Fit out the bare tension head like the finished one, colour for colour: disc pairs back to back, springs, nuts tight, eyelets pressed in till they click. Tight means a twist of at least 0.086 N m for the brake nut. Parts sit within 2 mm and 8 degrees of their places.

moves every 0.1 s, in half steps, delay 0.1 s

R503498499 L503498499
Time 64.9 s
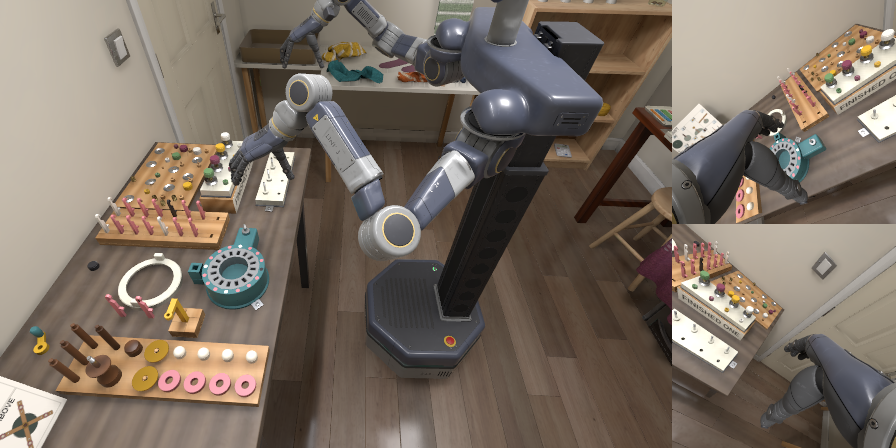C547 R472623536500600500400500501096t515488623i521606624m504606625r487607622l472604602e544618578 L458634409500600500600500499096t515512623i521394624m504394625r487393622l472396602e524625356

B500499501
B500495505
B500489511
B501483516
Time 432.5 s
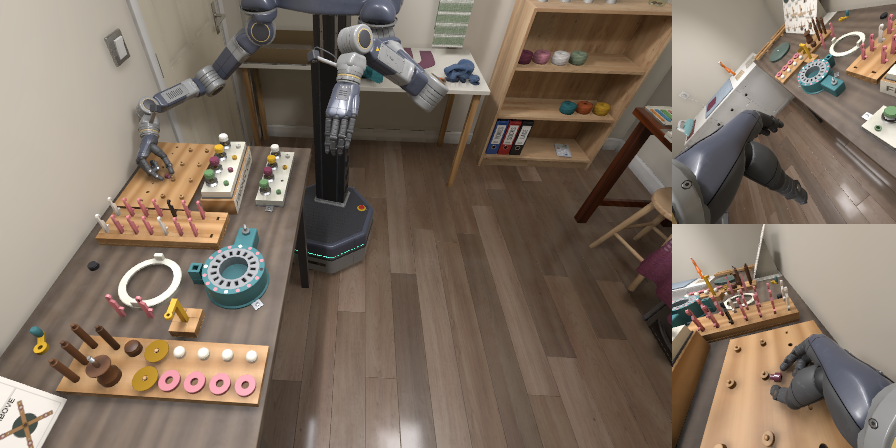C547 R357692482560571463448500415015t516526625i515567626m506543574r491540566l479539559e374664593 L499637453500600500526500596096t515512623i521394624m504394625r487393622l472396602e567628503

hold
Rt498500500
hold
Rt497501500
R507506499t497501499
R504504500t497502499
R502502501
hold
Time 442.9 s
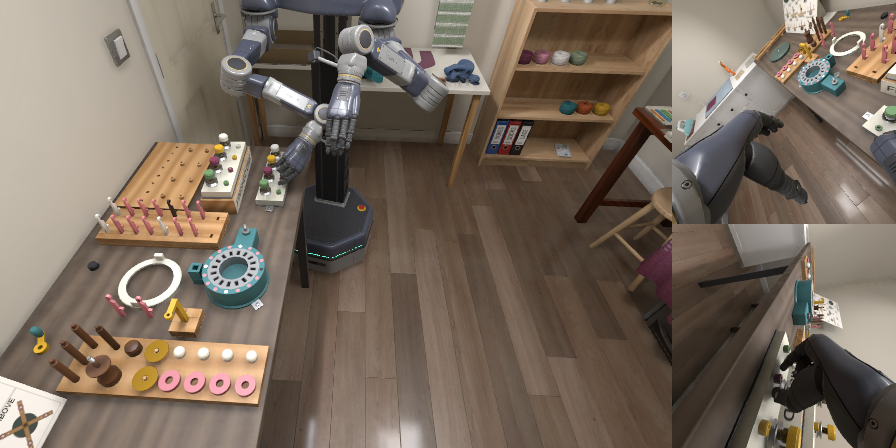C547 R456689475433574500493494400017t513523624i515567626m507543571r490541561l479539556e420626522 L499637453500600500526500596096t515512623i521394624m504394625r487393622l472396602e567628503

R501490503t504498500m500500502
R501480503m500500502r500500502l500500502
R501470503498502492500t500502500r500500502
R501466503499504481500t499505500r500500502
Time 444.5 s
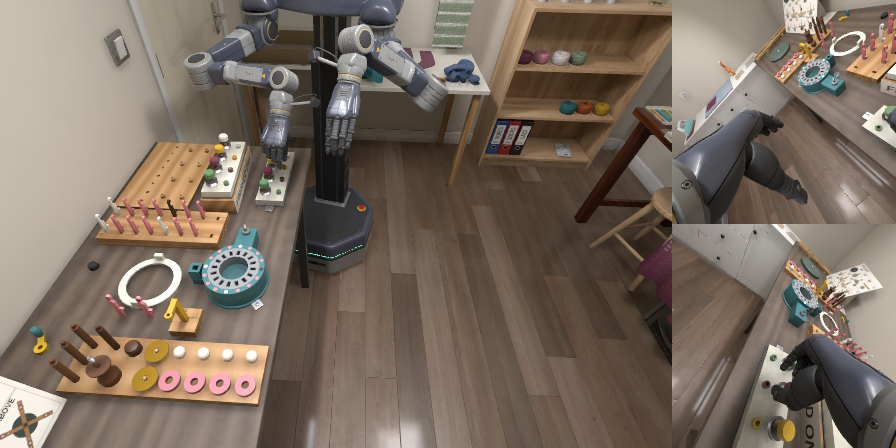C547 R457673475499600500479500402014t515526624i515568626m507543574r490541566l479539560e391628533 L499637453500600500526500596096t515512623i521394624m504394625r487393622l472396602e567628503

hold
hold
hold
Rt515507500i500507500m499500505r500499501
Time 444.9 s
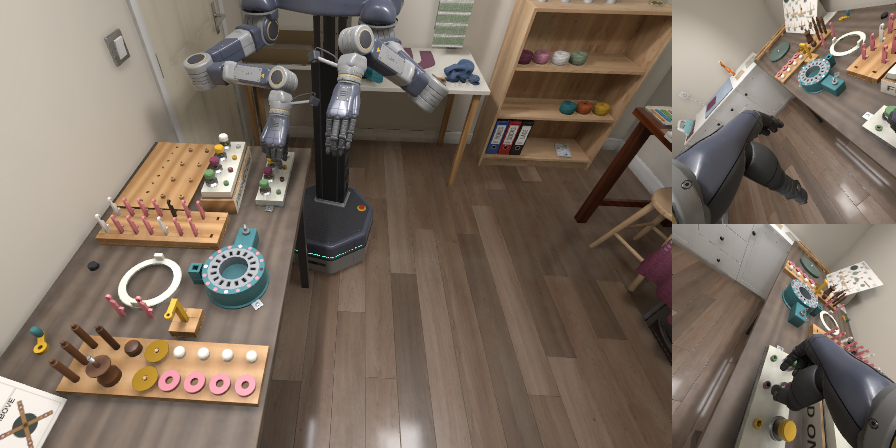C547 R457673475500600500479500402014t515526624i515568626m507543574r490541566l479539560e391628534 L499637453500600500526500596096t515512623i521394624m504394625r487393622l472396602e567628503

Rt538524493i501537497m498511532r499500517l500499506
Rt548542478i504558485m496554551r495526548l497507529
R499498502t534554462i510560474m497597527r493578545l487542543
Rt502556456i509535479m500595492r493597513l479576522
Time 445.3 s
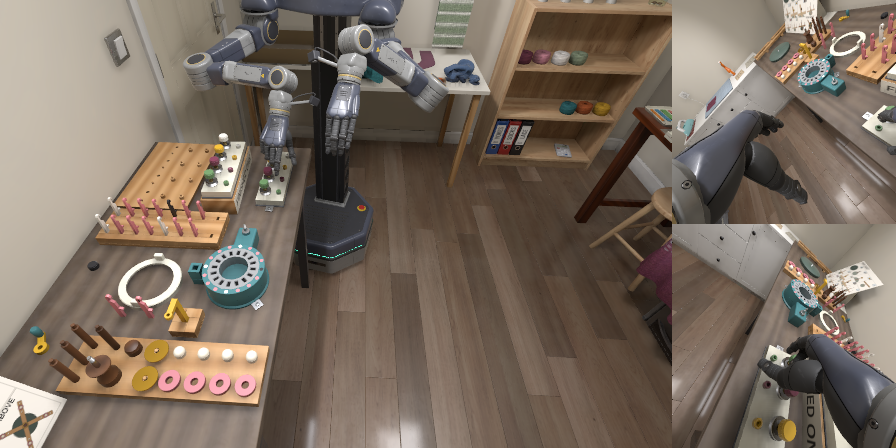C547 R457673475500600500479500402023t562557611i517615618m503575623r488552605l479542581e391628534 L499637453500600500526500596096t515512623i521394624m504394625r487393622l472396602e567628503

Rt489536471i507515488m502555476r497574483l485573494
Rt494515487i503505494m502511492r500523488l494531489
Rt499499501i498493507m500495504r501503497l499507494
Rt498484510i491463524m499454520r501474514l500494504
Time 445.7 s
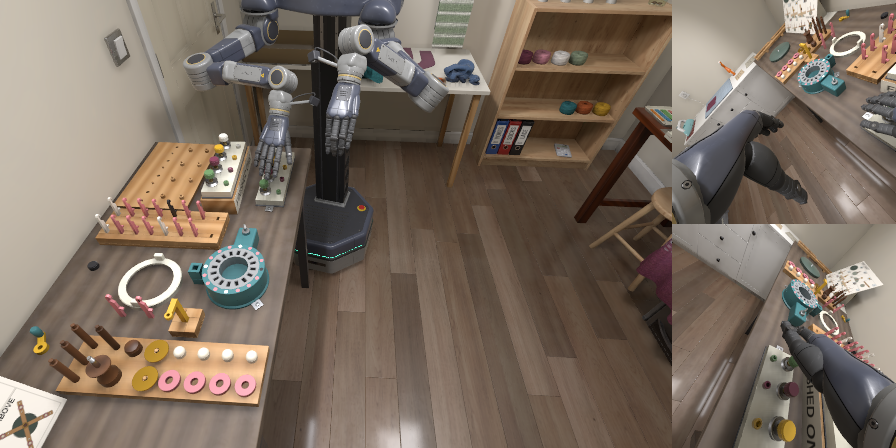C547 R457673475500600500479500402028t560601575i526640600m505648607r483637605l459615593e391628534 L499637453500600500526500596096t515512623i521394624m504394625r487393622l472396602e567628503

Rt487471514i491430527m500412501r504432510l506463512
Rt475461507i495426515m502409464r506410475l516430493
Rt469460495i500447500m502447454r505435450l516436467
Rl504465458
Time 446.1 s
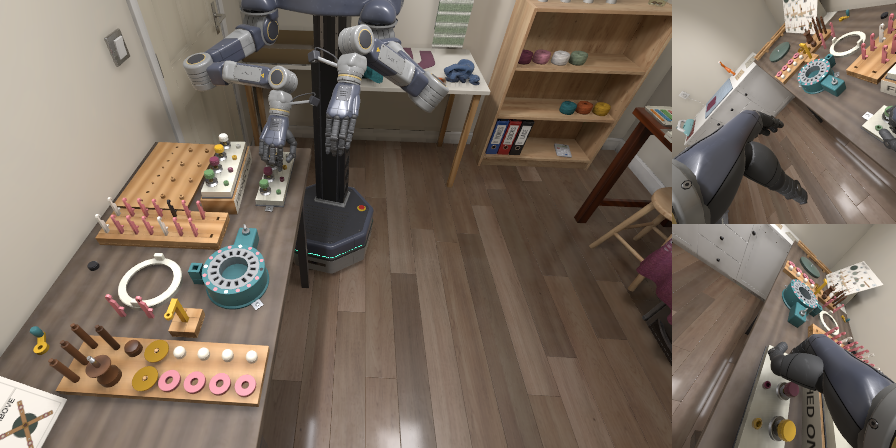C547 R457673475500600500479500402000t540567588i516565628m505549595r488550599l473557596e391628534 L499637453500600500526500596096t515512623i521394624m504394625r487393622l472396602e567628503

Rt487484494i501489497r501496483l505492477
Ri500496499m501499494r501499493l504500494
R500500504500498500500t497497499r500500496l502500496
R499502515498488499500
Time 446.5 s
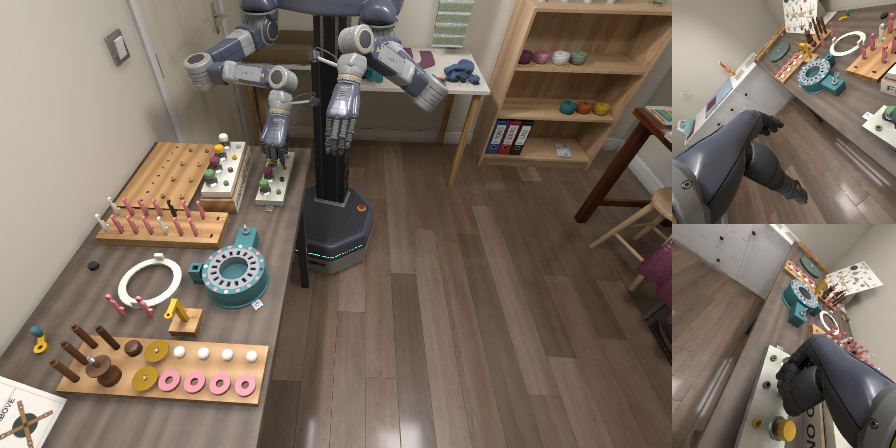C547 R457673475500600500479500402000t523545581i517549625m506544577r490540568l477538563e391628534 L499637453500600500526500596096t515512623i521394624m504394625r487393622l472396602e567628503

R498506529498478499500m500500499l500500497e470504522
R498508538500472500500e465504526
R498510540500468500500e466506529
R498512540500466500500e464510533
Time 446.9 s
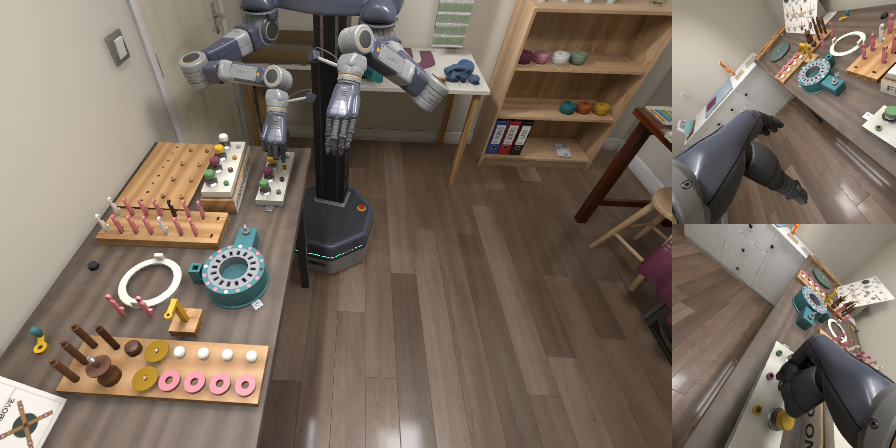C547 R457675481500600500496500400000t521544581i517548625m506544575r490540566l478538560e385629538 L499637453500600500526500596096t515512623i521394624m504394625r487393622l472396602e567628503

R498512540501468498500e466510534
R498514538501468498500e468506533
R498514538500466500500
R498514540500466500500
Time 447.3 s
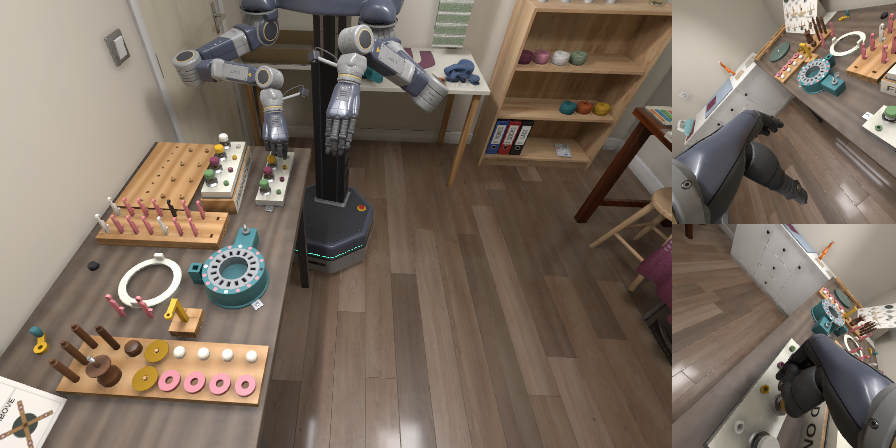C547 R456678489500600500521500402000t521544581i517548625m506544575r490540566l478539559e378631545 L499637453500600500526500596096t515512623i521394624m504394625r487393622l472396602e567628503

R498512538500468500500
R498512538500468500500
R499514538500468500500
R498514538500468500500
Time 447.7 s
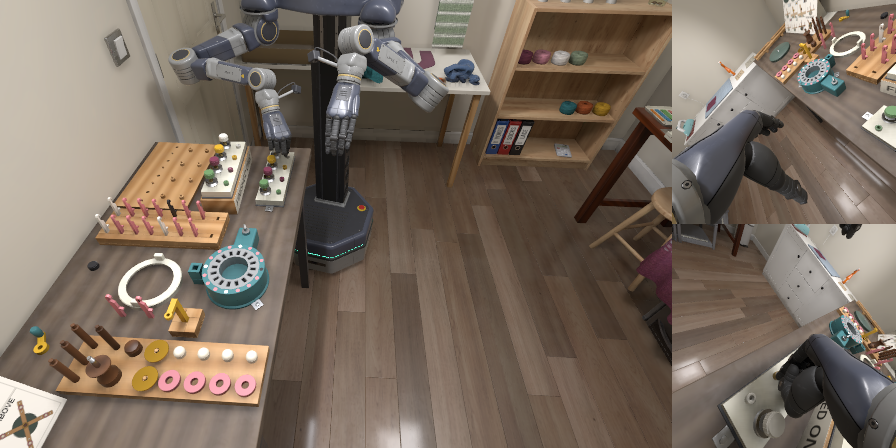C547 R456681497500600499545499411000t521544581i517548625m506544575r490540566l478539559e372632552 L499637453500600500526500596096t515512623i521394624m504394625r487393622l472396602e567628503

R498514538500468500500e480492528
R498516538500470500500
R499518536500474500500
R501518523501484498500
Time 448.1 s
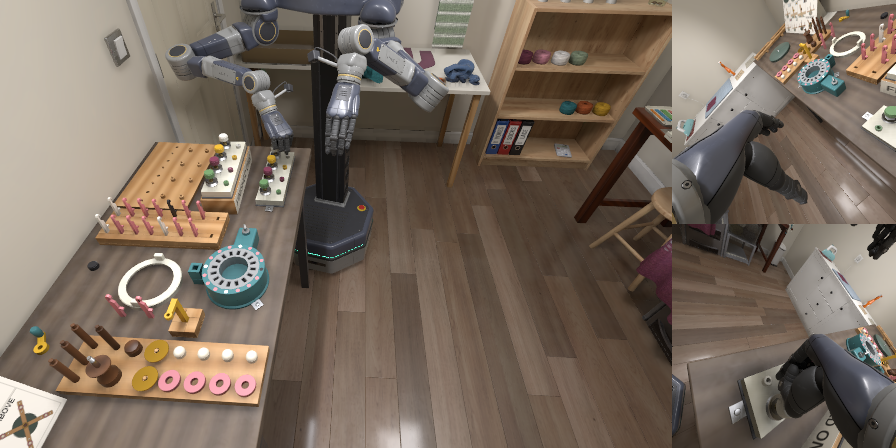C547 R455685505500600499565500424000t521544581i517548625m506544575r490540566l478539559e368631559 L499637453500600500526500596096t515512623i521394624m504394625r487393622l472396602e567628503

R503518506
R504524497502500501500
R504534497i500501500
R500536500
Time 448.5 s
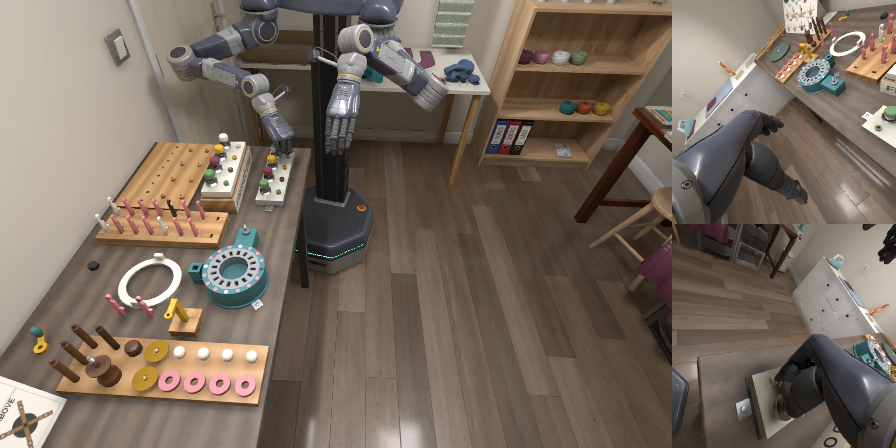C547 R457687506501600499568498427000t521544581i518543623m506544575r490540566l478539559e367633560 L499637453500600500526500596096t515512623i521394624m504394625r487393622l472396602e567628503

R496536507i499507503
Ri498510504
R493532512i498512505
R492522514503500504500i498513505
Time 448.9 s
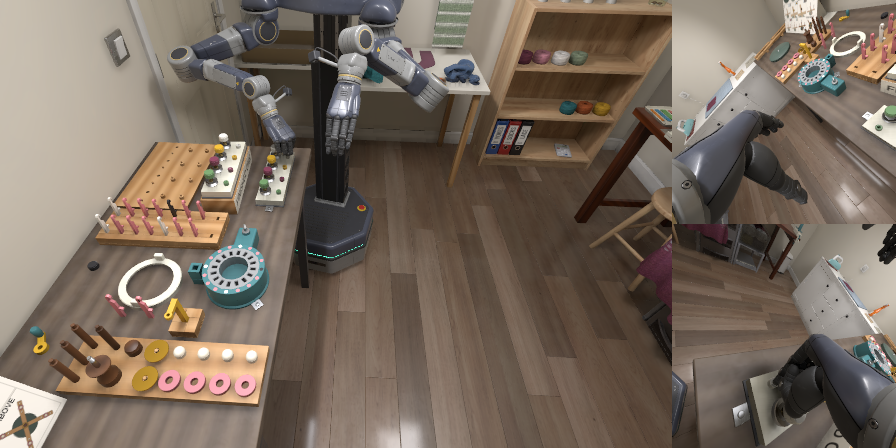C547 R457687505502600499568498427000t521544581i519539621m506544575r490540566l478539559e368634559 L499637453500600500526500596096t515512623i521394624m504394625r487393622l472396602e567628503

R492512514i497514505
R494512511i498513504
R497512505
hold
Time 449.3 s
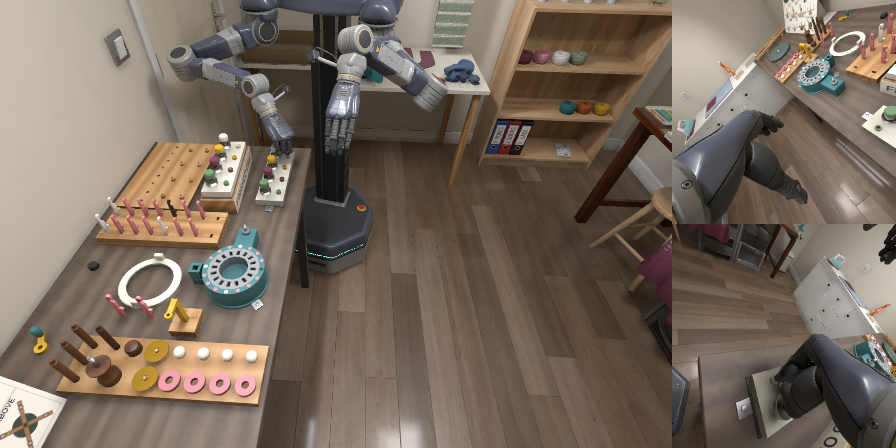C547 R456687507501600499569499427000t521544581i518545624m506544575r490540566l478539559e367633560 L499637453500600500526500596096t515512623i521394624m504394625r487393622l472396602e567628503

Ri498510503
R498510504
R497500505i498511503
R495490504i498512503e497484496
R496486491
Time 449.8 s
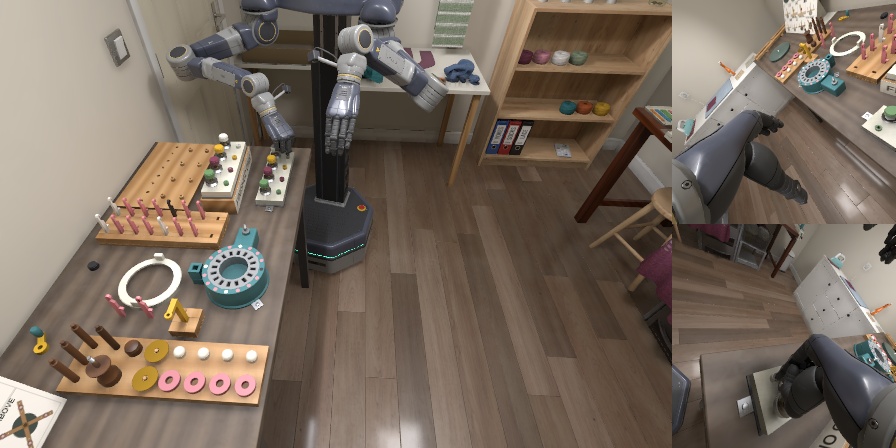C547 R456686507500600500569500427000t521544581i517551625m506544575r490540566l478539559e367633560 L499637453500600500526500596096t515512623i521394624m504394625r487393622l472396602e567628503

R499488477i500499500
R500494459i501496499
R498498446i501496499
R497502443i500497499
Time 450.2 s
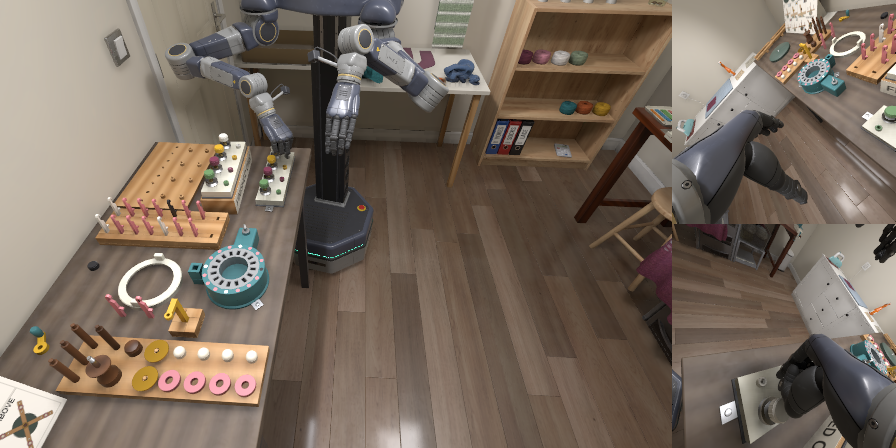C547 R455685500500600500568500427000t521544581i517550625m506544575r490540566l478539559e368630557 L499637453500600500526500596096t515512623i521394624m504394625r487393622l472396602e567628503

R497506451
R500510470i500499500
R500516491e507502492
R503524499
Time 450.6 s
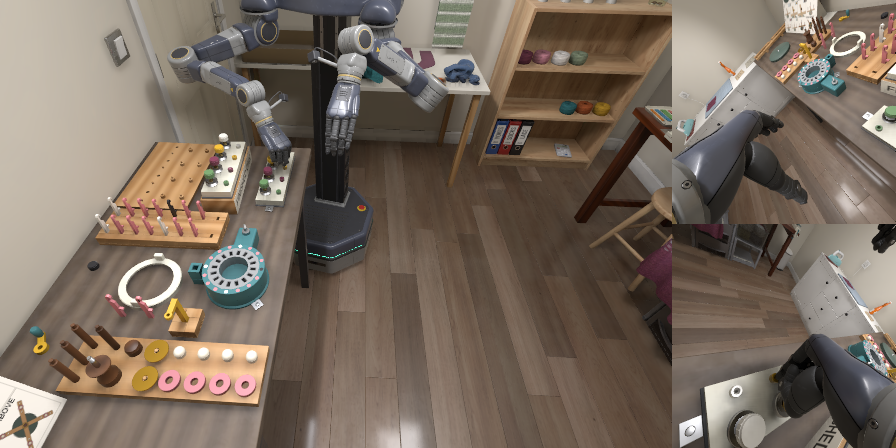C547 R455686491500600500568500427000t521544581i517548625m506544575r490540566l478539559e371631553 L499637453500600500526500596096t515512623i521394624m504394625r487393622l472396602e567628503

R503532499
R499536502
R497536505i499506502
R495536509i499508503
